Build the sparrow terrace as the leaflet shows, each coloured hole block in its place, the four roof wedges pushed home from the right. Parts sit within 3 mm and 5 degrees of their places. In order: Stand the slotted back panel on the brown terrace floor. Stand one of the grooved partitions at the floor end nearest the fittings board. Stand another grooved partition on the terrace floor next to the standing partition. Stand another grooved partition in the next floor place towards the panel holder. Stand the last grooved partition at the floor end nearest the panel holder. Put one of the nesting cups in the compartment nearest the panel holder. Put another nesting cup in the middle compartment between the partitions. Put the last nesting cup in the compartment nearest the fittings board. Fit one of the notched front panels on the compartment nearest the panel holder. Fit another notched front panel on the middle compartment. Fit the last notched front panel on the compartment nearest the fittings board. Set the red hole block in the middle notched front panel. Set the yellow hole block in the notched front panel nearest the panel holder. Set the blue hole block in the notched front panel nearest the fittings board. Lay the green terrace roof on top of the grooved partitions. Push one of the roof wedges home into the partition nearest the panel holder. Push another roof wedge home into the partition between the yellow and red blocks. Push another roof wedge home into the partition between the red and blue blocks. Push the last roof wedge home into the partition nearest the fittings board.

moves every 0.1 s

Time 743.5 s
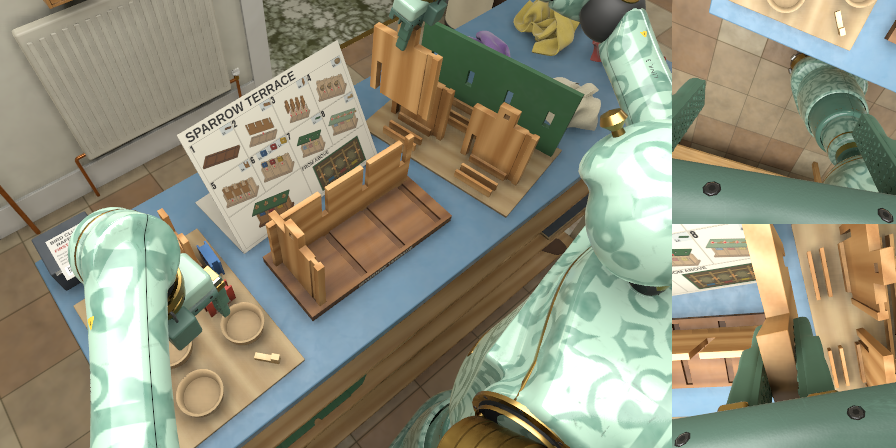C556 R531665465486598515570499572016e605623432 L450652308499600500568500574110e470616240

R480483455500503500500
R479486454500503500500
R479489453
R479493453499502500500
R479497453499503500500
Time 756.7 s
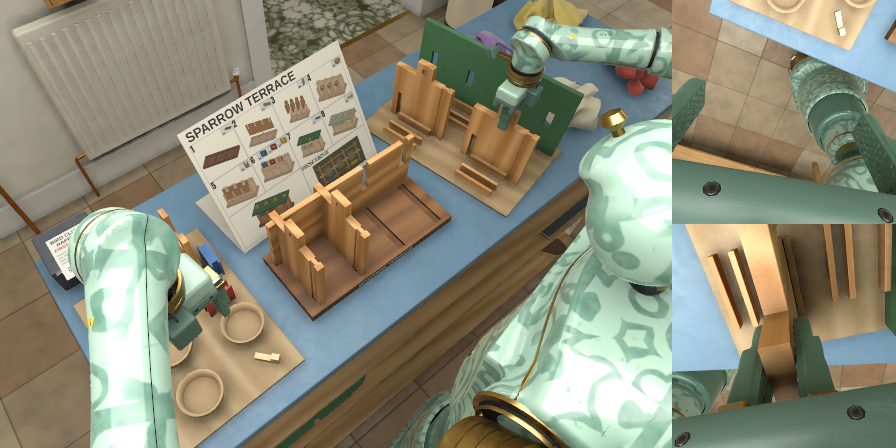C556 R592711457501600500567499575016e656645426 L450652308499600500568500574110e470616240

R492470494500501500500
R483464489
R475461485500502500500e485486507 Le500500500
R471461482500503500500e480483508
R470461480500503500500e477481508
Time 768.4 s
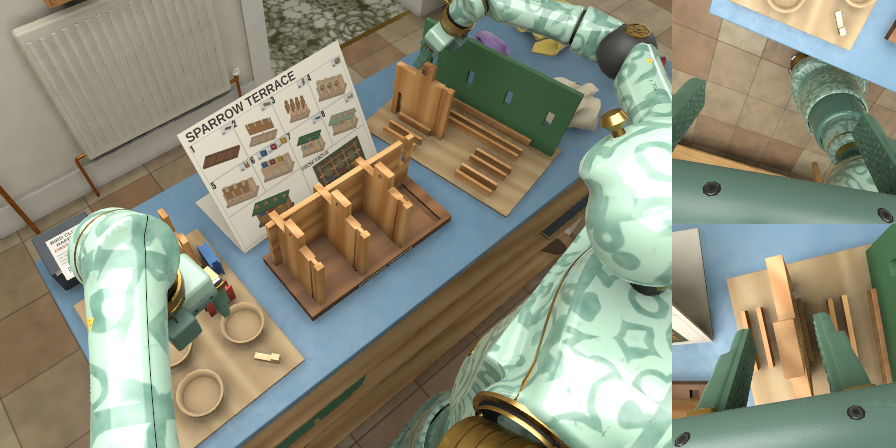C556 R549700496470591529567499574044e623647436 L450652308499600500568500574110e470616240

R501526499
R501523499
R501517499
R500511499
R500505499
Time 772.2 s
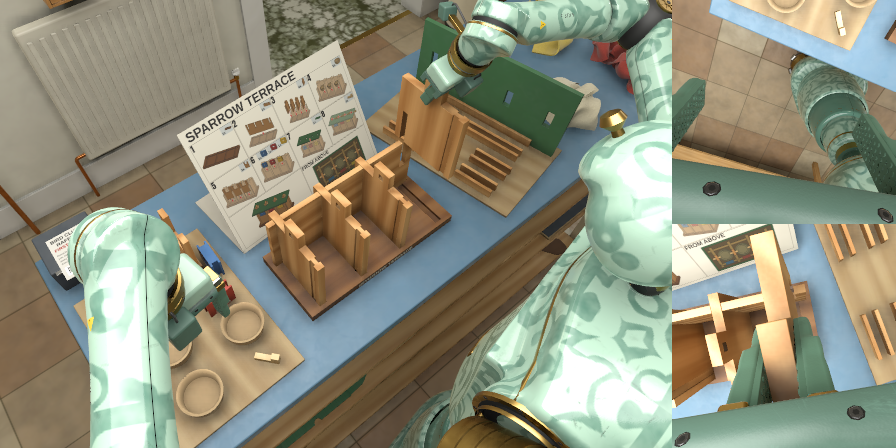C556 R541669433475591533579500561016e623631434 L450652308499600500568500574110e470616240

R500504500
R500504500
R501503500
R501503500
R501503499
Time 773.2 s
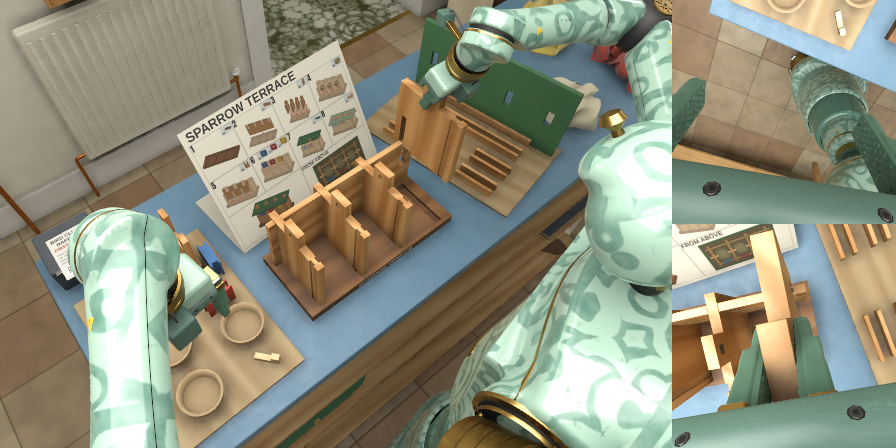C556 R541672434475591533579500561016e623632435 L450652308499600500568500574110e470616240

R501516500
R501524500
R501527499
R500525499
R500521499
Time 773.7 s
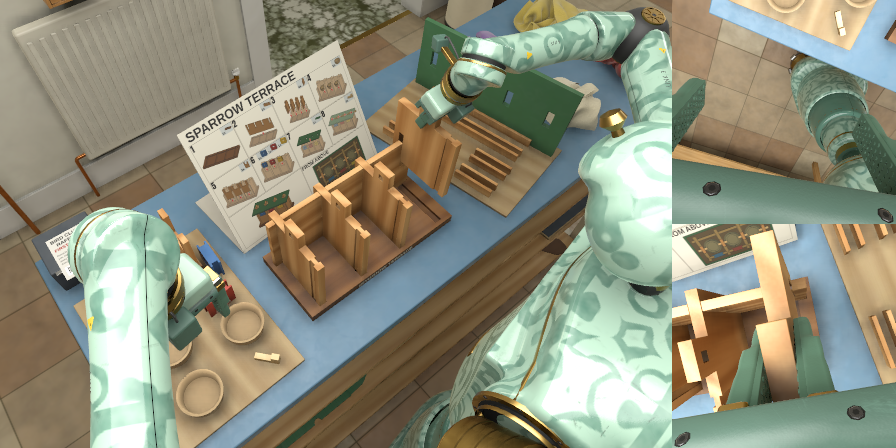C556 R541686434475591533579500561016e624638436 L450652308499600500568500574110e470616240

R501515499
R501509500
R501506500
R500505499
R500504499
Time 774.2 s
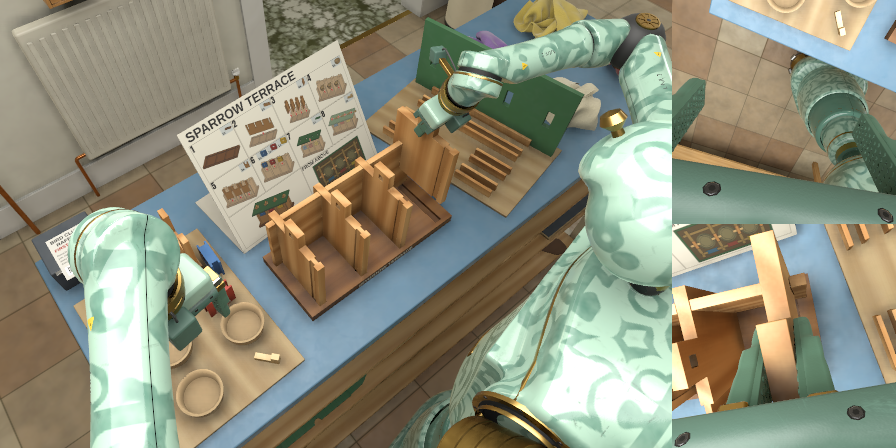C556 R541691433475591533579499561016e624641436 L450652308499600500568500574110e470616240

R500503499
hold
hold
R501499500
hold
R501501499
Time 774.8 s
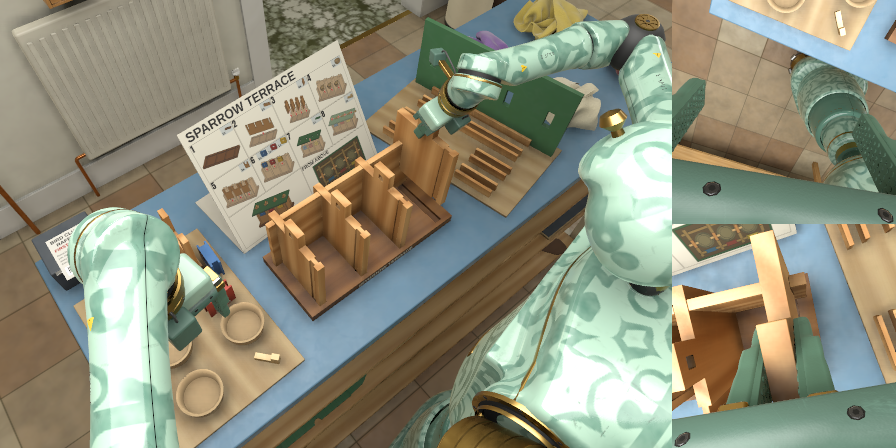C556 R541692434475591533579500561016e624642436 L450652308499600500568500574110e470616240

R500508499
R500517499
R500524499
R501527499
R501523499
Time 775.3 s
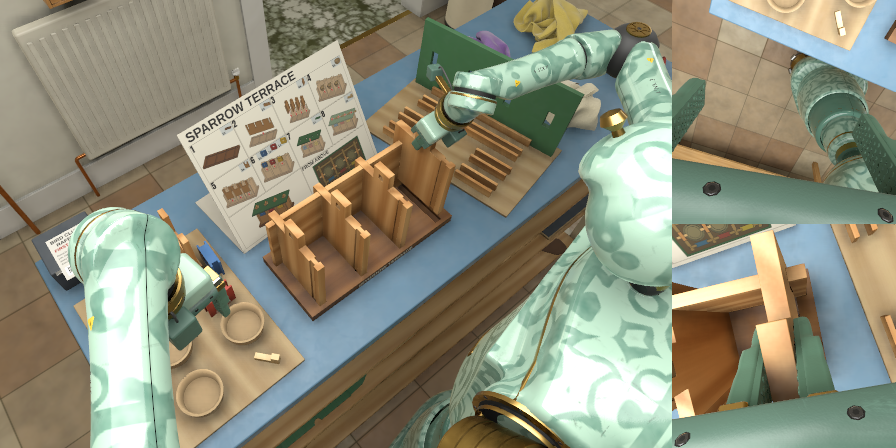C556 R541702433475591534579499561016e624646436 L450652308499600500568500574110e470616240

R501517499
R500510500e499501500
R500506499
R501503499
R501504499
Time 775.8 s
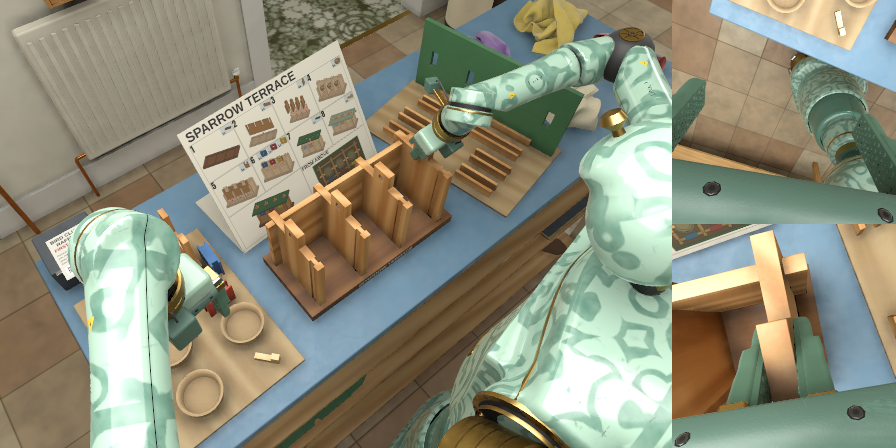C556 R541708433475591534579499561016e623648436 L450652308499600500568500574110e470616240

R500504500
R500505500
hold
hold
hold
R500500499500500500528
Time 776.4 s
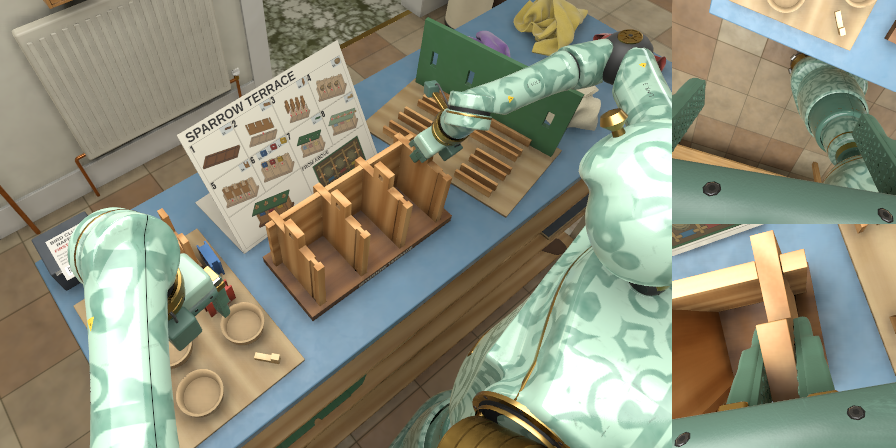C556 R541710433475591534579499561016e623649436 L450652308499600500568500574110e470616240

hold
hold
hold
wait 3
R500489500
R501477500
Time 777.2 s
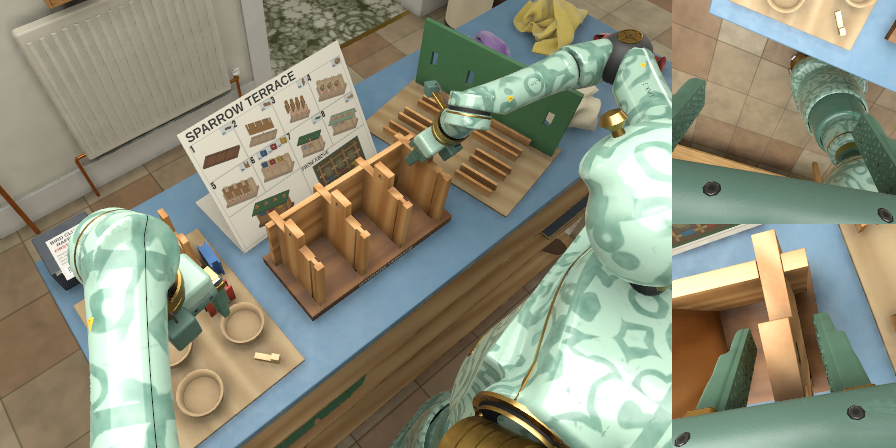C556 R541709433475591534579499561044e623649436 L450652308499600500568500574110e470616240

R502466500
R506460500498499498500
R520463503492496492500
R534470505486493486500
R541481506484492484500
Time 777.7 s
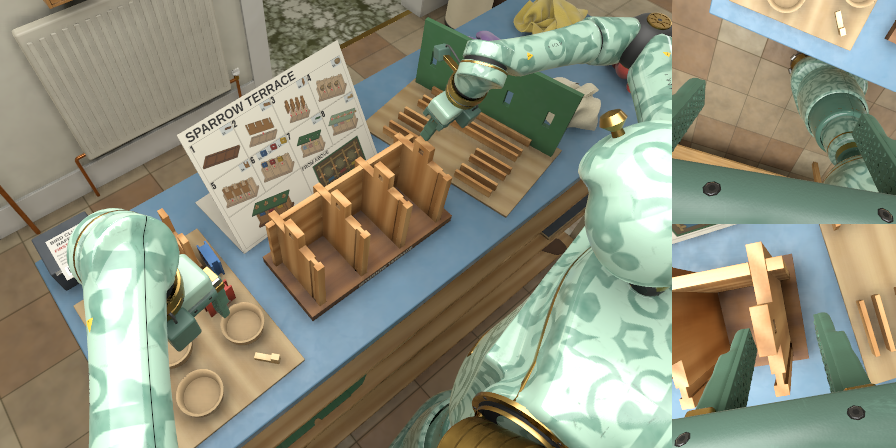C556 R549690434483596522576498566044e629640435 L450652308499600500568500574110e470616240

R539490506484492485500
R531496504487494488500
R523498503490496491500
R513499501495498495500
hold
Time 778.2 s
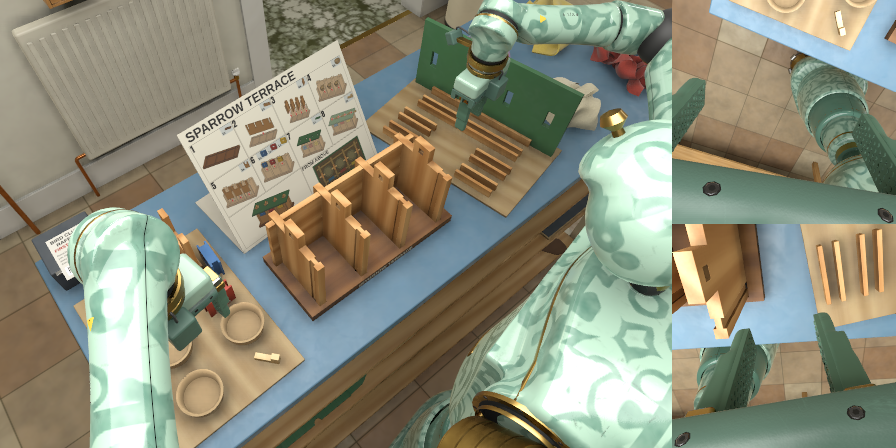C556 R563688436500600501569500573044e635637434 L450652308499600500568500574110e470616240

hold
R500500500
hold
hold
B500501497
B499506489
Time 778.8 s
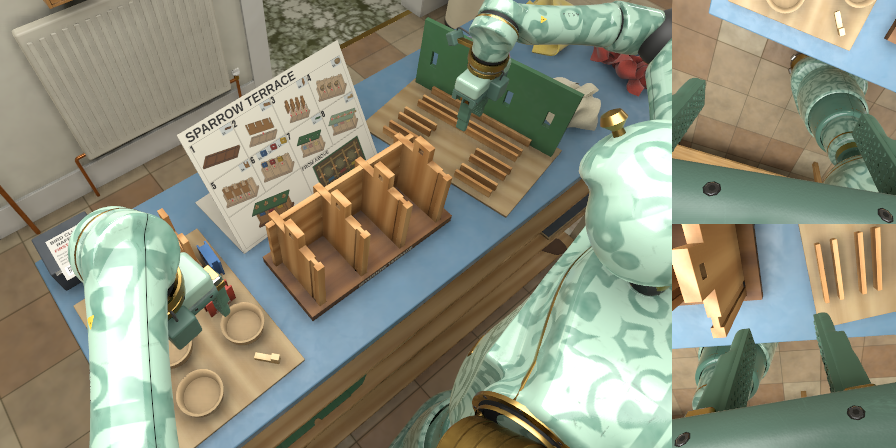C556 R564688436500600501569499572044e636637433 L450652308499600500568500573110e470616241

B498512477
B498518464
B497524453
B497529443
B497532435
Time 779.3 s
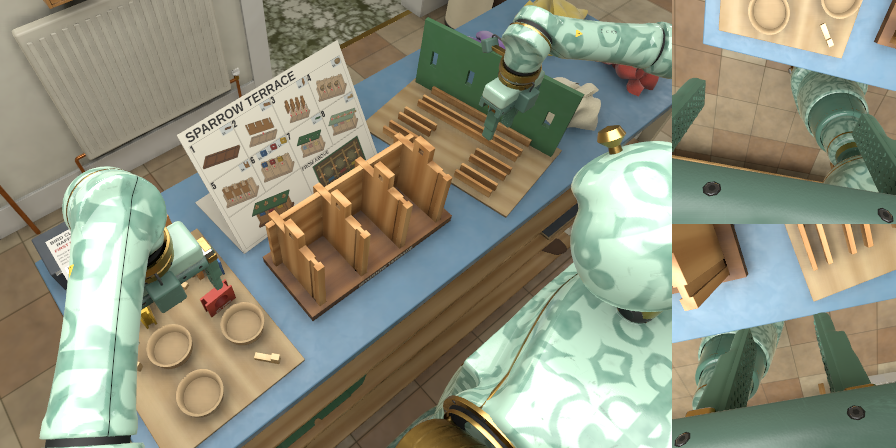C556 R579688428500600501580499560044e647637416 L445652321499600500579500561110e455616249

B497535429
B496538425
B497539423
B497539423
B497537426
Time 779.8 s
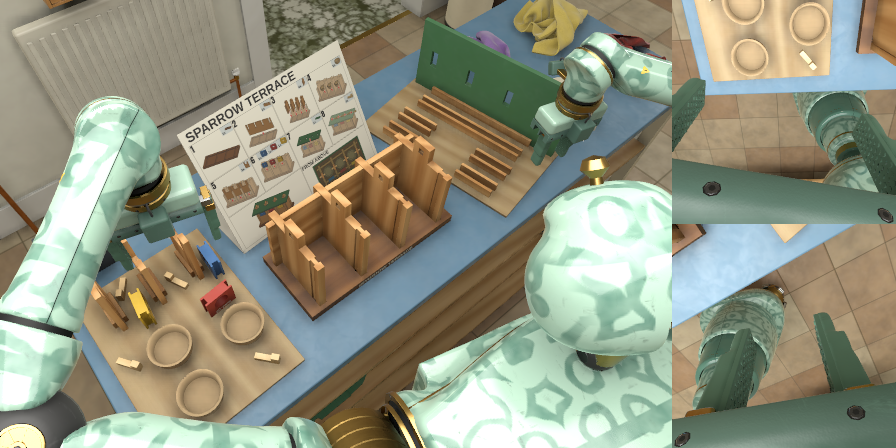C556 R599688410501600501594499535044e662637380 L441652344500600501593500536110e431616273

B497535430
B497532437
B497528445
B497523455
B498517466
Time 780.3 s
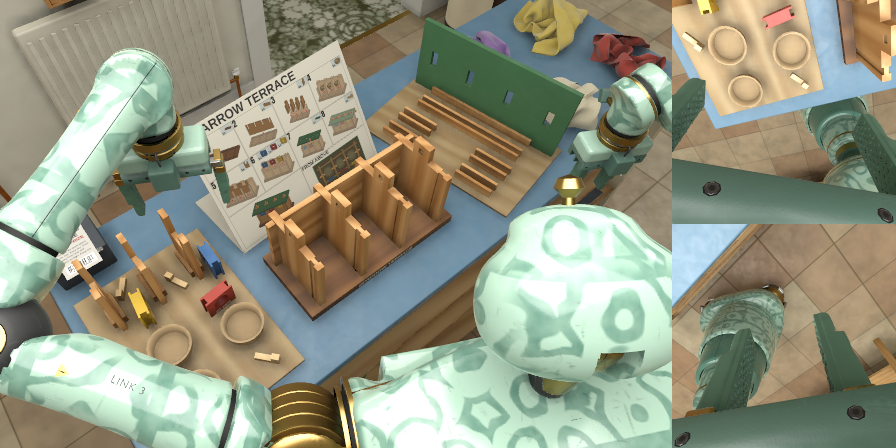C556 R611688393501600501599499515044e666637348 L442652362500600501599500516110e417616296

B498511478
B499505490
hold
hold
hold
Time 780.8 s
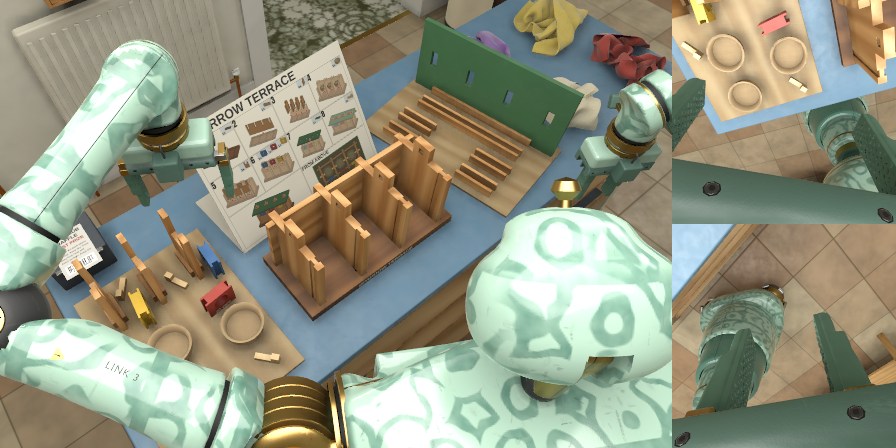C556 R612688390501600501599499512044e666637342 L443652364500600501599500513110e415616300

hold
hold
L502508497500500501460
L505519495500500502460
L508532494501500503460
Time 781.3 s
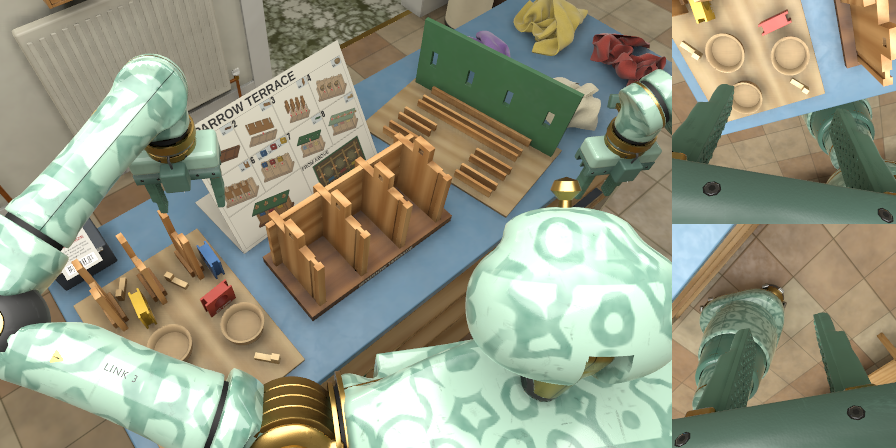C556 R612688390501600500599499512044e666637342 L444658363498600501599502513062e414618299

L509541493501500504460
L510547492501500504464
L511549492501500504500
L512549492500500504500
L512549492500500504500
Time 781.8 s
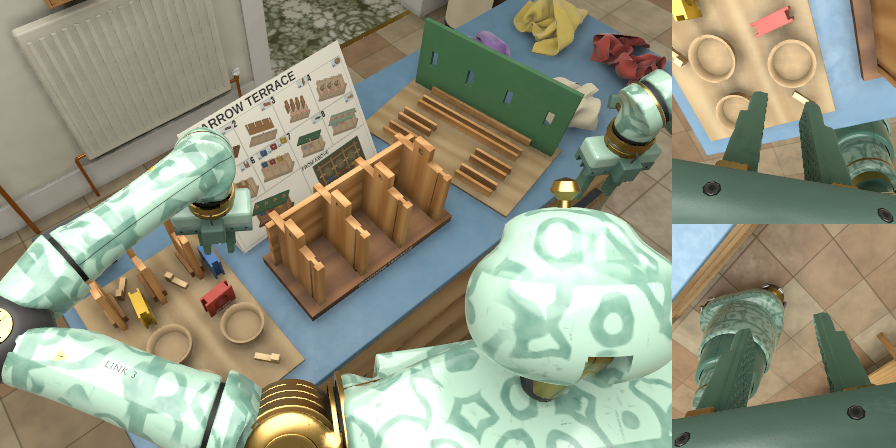C556 R612688390501600501599499512044e666637342 L450684359489599502599510514026e411627301

L511549492501500504500
L511550491501500504500
L511550491501500504500
L511549492501500504500
L511547492501501504500
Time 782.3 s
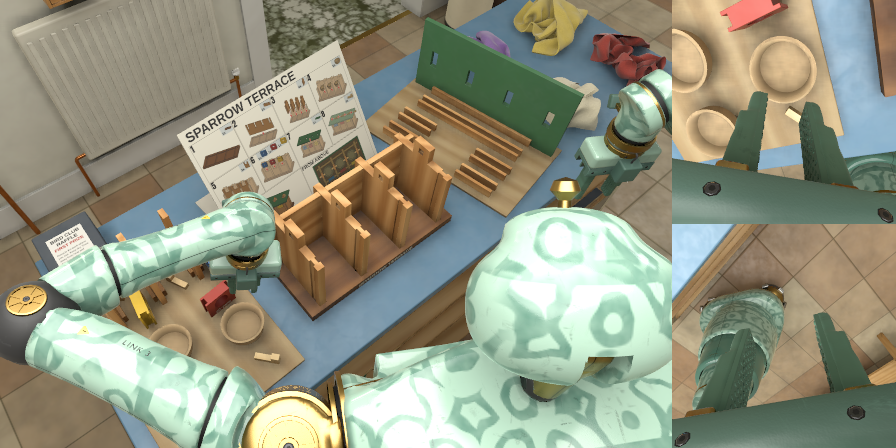C556 R612688390501600501599499512044e666637342 L456711355481598503597518514026e412636308

L510544493501500503500
L509538494501500503500
L507531495
L504523497501500501500e506509511
L501516498
